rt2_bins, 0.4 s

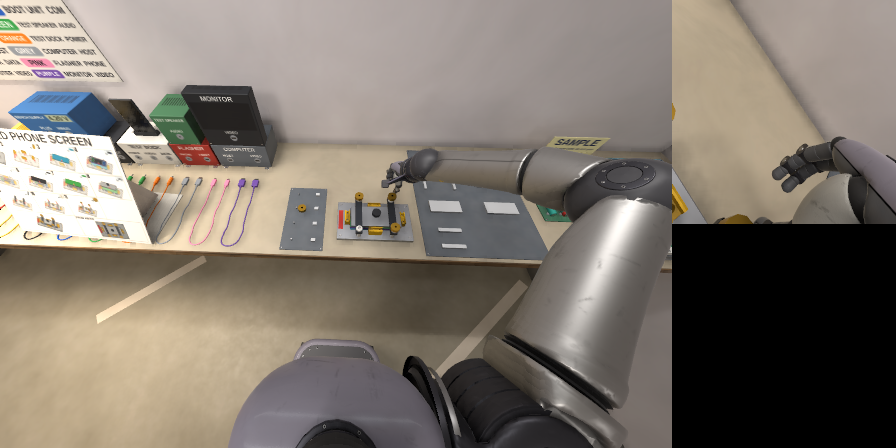R 599 -156 68, 0 0 -100, 99 15 0, 33, tips 11 21 104, 20 66 105, 5 66 105, -8 34 55. Base. Head 2 58. Camera 121 1 597, 53 2 -85, 4 -100 0

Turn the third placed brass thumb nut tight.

0 117 138 128 128 128 128 116 129 122 128 128 128 128 128 128 128 128 128 128 128 128 128 128 128
